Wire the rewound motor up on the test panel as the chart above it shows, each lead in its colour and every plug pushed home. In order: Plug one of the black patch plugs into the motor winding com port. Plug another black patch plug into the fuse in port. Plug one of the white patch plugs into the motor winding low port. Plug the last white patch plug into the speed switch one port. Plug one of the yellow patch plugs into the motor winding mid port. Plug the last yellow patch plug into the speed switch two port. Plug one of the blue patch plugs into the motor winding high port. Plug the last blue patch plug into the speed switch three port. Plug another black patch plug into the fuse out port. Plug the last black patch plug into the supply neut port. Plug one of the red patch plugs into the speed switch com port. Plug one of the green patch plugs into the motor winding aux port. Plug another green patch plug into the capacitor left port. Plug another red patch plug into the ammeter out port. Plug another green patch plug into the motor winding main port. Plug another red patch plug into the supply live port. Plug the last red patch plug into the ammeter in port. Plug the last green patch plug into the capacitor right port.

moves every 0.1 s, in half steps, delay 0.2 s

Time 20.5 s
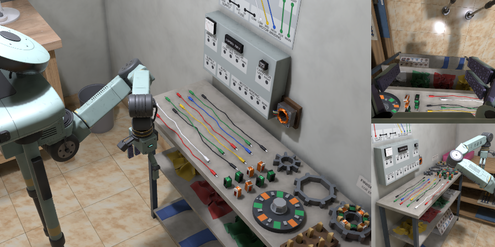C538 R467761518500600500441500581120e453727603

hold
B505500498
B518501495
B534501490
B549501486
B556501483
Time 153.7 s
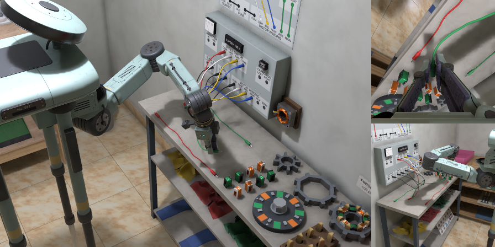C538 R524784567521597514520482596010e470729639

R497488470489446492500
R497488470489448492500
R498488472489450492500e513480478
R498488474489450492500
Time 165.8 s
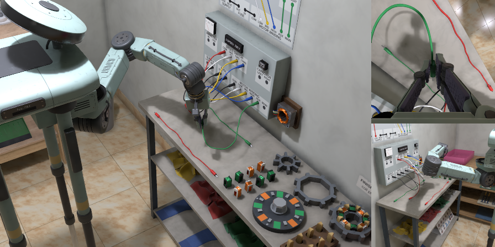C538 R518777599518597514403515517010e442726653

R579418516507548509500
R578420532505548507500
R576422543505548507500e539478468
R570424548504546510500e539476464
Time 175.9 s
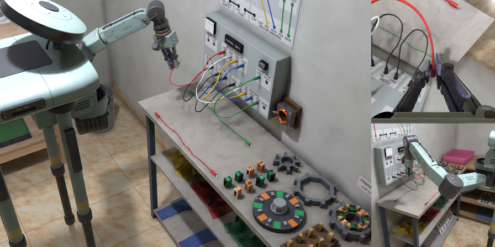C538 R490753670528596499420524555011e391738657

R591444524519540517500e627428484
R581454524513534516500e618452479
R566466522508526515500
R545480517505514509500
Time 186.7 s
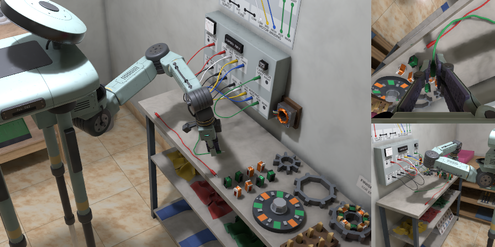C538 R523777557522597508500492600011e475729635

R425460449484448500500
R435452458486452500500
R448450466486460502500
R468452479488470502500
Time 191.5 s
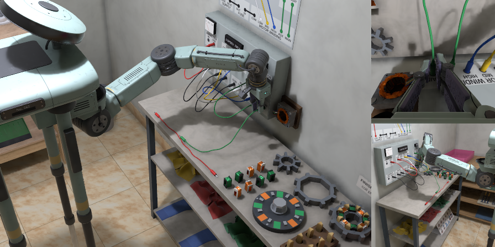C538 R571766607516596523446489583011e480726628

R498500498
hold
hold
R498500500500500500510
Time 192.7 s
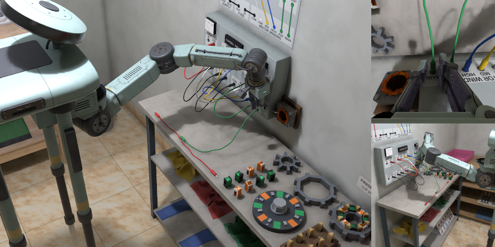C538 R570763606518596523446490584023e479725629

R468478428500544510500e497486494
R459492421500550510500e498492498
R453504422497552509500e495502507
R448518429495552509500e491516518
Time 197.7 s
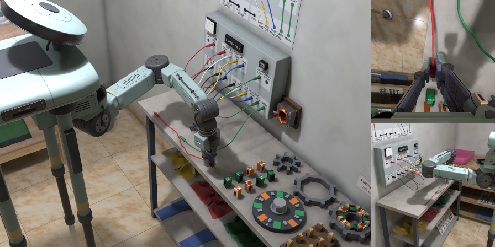C538 R521796565508600503570493571010e472744641

R445456575491448495500
R441456586491452493500
R438456595491458495500e370502551
R439458599491462495500e366508539
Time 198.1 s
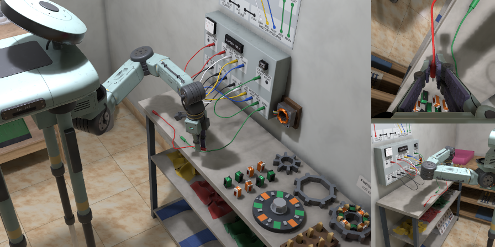C538 R511787577512599501538495592010e455740651

R439456605491466495500e359512530
R442456606491468495500e361520520
R444456610491470495500e353496505
R447458612491472493500e355492492
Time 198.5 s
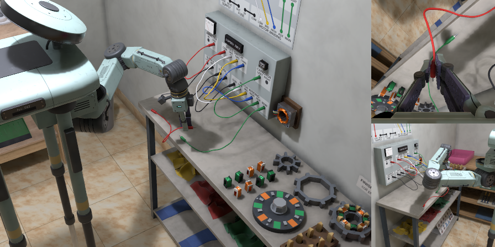C538 R499778597517599498511500599010e427742660

R451460613493476493500e376504485
R451460615491478493500e389502477
R456464618491478495500e396488472
R462462621491476495500e421488474
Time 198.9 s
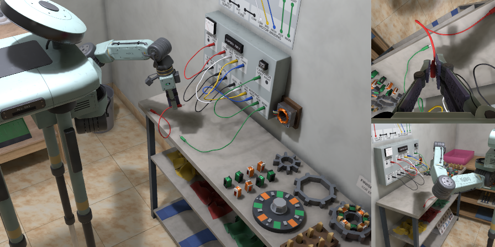C538 R486768622523597495489507599010e393744658

R476470621491478495500e461504486
R492476627491478497500e487506496
R514486625492480499500e515498506
R535494622492480501500e543488514
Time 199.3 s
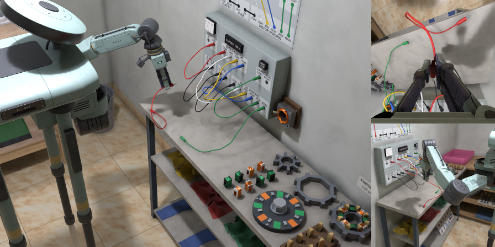C538 R480761644527596492476515596010e382743654

R560504612493480505500e572484521
R579514601495478507500e591478522
R594522582497480509500e604480520
R600528567497482509500e612484515
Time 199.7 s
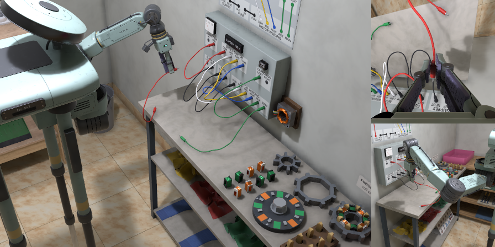C538 R485760669527596489462521590010e390741657

R593526548499486508500e604486508
R578522534501490506500
R556514524503494504500
R537508515
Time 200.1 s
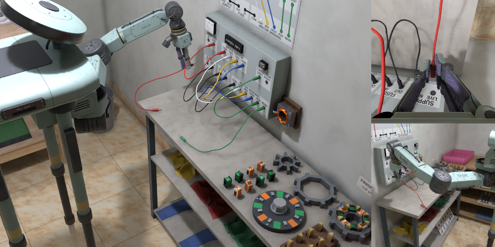C538 R503764684523597488450522584010e411738660

R521504505
hold
hold
hold
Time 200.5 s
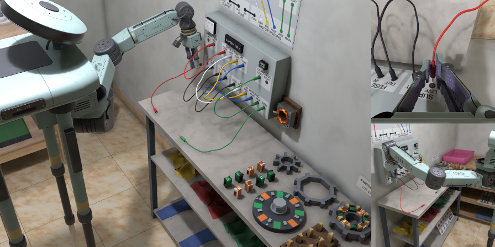C538 R512766688521597489447520583010e421737660

hold
hold
R500500500
hold
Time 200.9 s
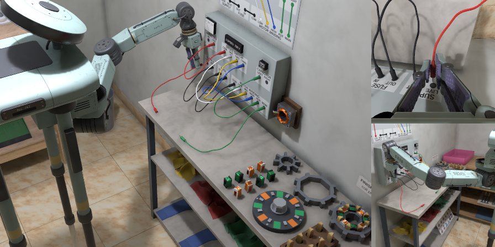C538 R512766687521597490447520583010e421737660

hold
R509502507500498500500
R518504511498496500500
R522504513
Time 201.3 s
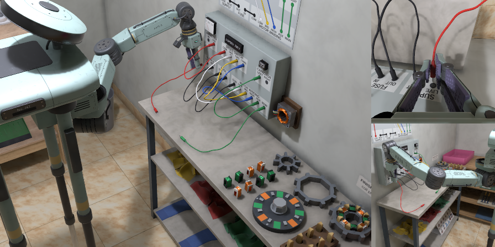C538 R512766687521597490448520583010e421737660

R518502511
R511496508505498495500
R509492507508498489500
R509492509511496482500
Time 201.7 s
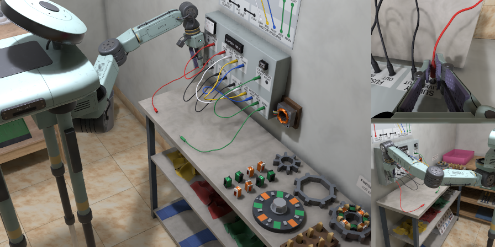C538 R515767690521597489446521581010e426737659

R513496508511496480500e462508504
R516498510510496484500
R520498513
R518498511503498493500
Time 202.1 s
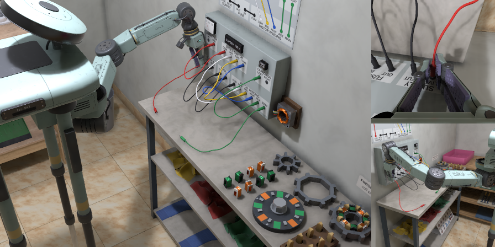C538 R517766691529595495446521582010e421739660

hold
R505500503
R498500498
hold
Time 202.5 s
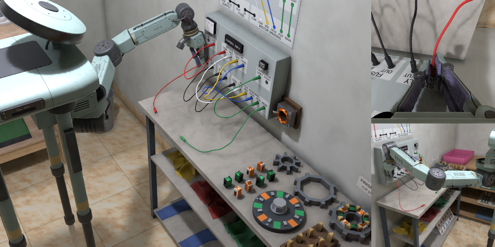C538 R518766692532595496446521582010e420739660

R498498498
hold
hold
R498498498500500500510
R498498498500500500508
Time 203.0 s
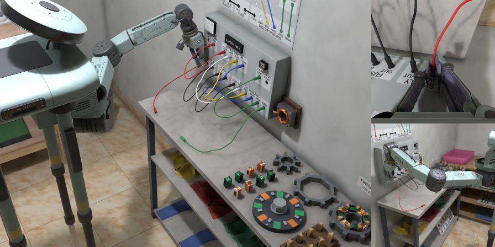C538 R518766691534594498446521581010e419740660

hold
hold
R498492500500500500505
R492478501
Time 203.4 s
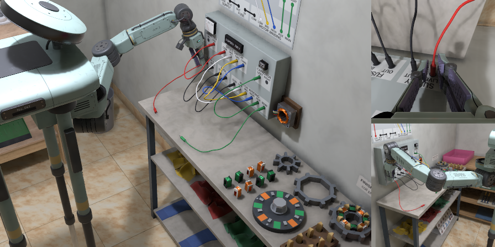C538 R517766691534594498446521581019e418739660

R478464499504508499500
R461460494508522501500
R445464486513536504516
R434474480517546505500e447490496
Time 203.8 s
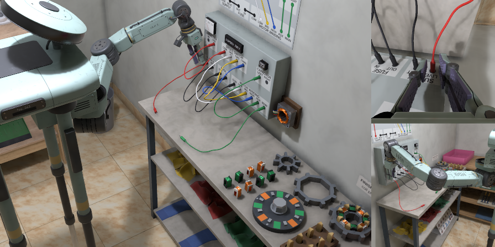C538 R514761691534594498449520584024e417738660

R429488475517552505500e441492495
R426502469517556507500
R426516465517556507500
R430526464515556508500
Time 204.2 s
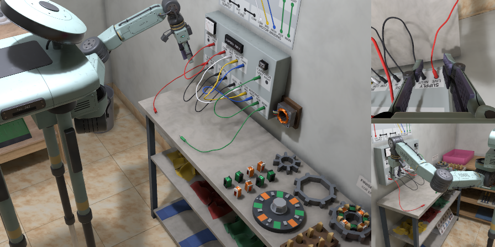C538 R499757686529596499484506598040e404736659

R430532466513556508500e440524491
R432536468515556508500e433506484
R436542467513556508500e432502480
R438548465514556510500e440510481
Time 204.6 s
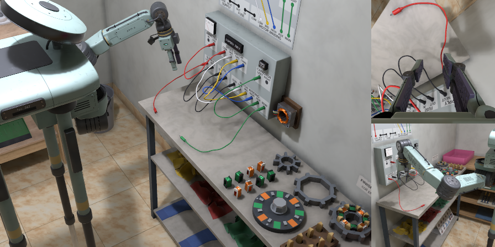C538 R487762680525597500518496598040e394740658

R444552464512558510500e453524485
R454552465512556510500
R460558464510556511500e466522487
R468562464510556511500e467502485
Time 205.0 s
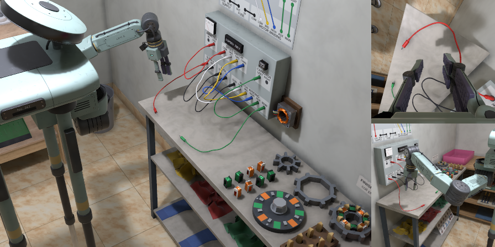C538 R474772673519598501555489583040e381743654

R472564466508556511500e470504487
R476564465508556511500e483520493
R481558469505550509500e489526496
R485548472503540508500
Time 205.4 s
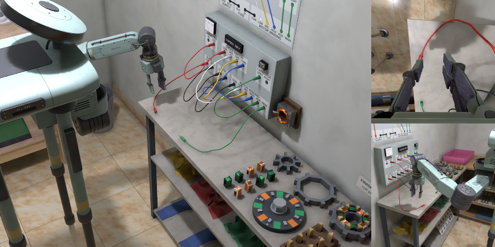C538 R468784665512599501583489554040e375746651

R491538479503530506500
R494528487503520506500
R497518492501512504500
hold
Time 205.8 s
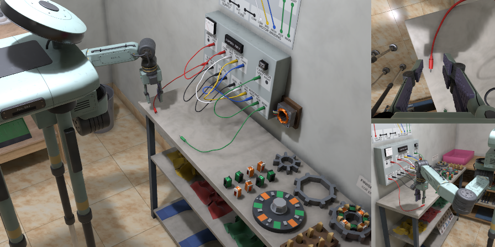C538 R465794660507600502596493528040e373751650

R500502498
hold
R500500500
R500508500500500500479
R502524498502500498500
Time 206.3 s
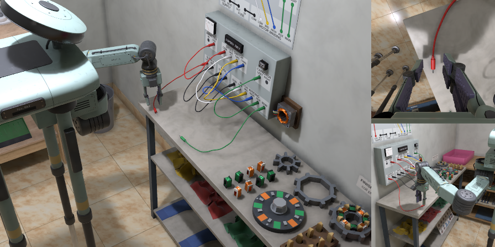C538 R465795659506600502596494526040e373751650

R503534495
R504534497
R502530500
R502522502500498500500e500506500
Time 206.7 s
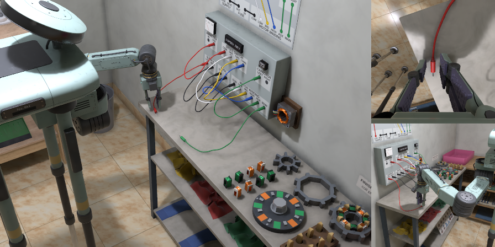C538 R465800659507600502596492526023e372754650

R500514500
R500506500
hold
R502504500500500500482
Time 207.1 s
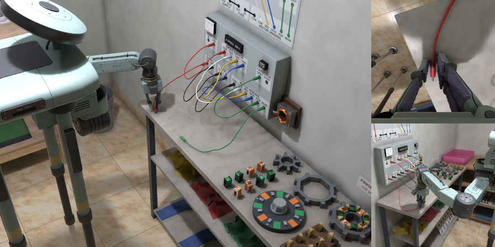C538 R466804659507600502596493527018e372756650

hold
hold
hold
hold
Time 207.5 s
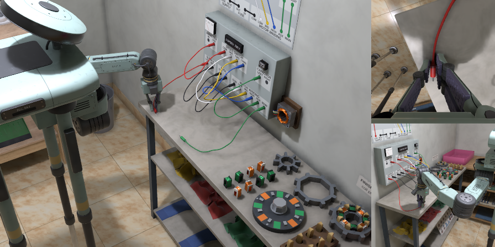C538 R466804659507600502596493527011e372756650

hold
hold
hold
R500486502500498500500
R501470506500494498500
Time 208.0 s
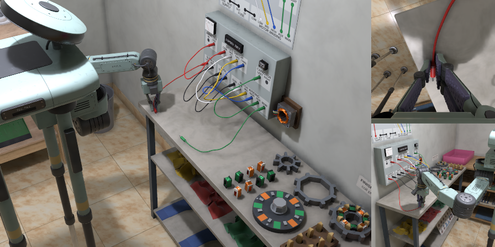C538 R466804659507600502596493527010e372756650

R507456517500482498500
R510450527499470496500
R518442538497456494500
R521438543497448494500e520460509
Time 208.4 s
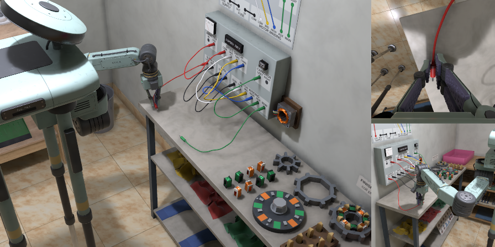C538 R467796662508600503592491538010e374753651

R524436547497444494500e522452509
R525434545499444492500
R529432540496444490500
R532432536497446492500
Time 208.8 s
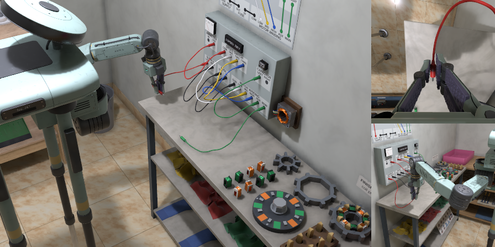C538 R471785670511599504574489566010e377746652

R539432530497444492500
R544434525497444492500e542452508
R550434521495446491500e546452507
R553436518495446493500e554450506
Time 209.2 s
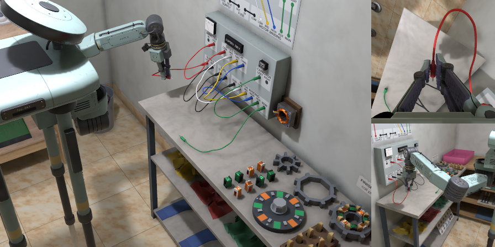C538 R478771677514599506542488590010e384739654

R559438515495446493500e557452503
R561438515495444493500e563454502
R563436516493444495500e571452499
R563438516491446497500e576450494
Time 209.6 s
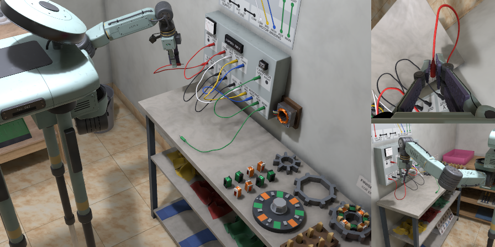C538 R489758680516598508504491599010e394729655

R563438514492446499500
R559442513492448501500
R551450514492458503500
R547460515494466503500
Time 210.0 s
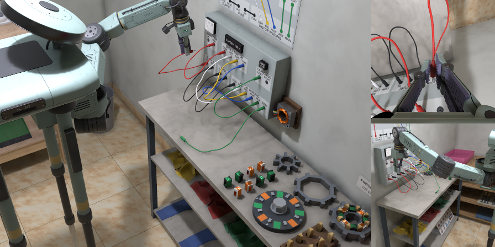C538 R502745684514599508466497594010e410719655

R537476515498478502500
R526490512500488502500
R515496508
hold
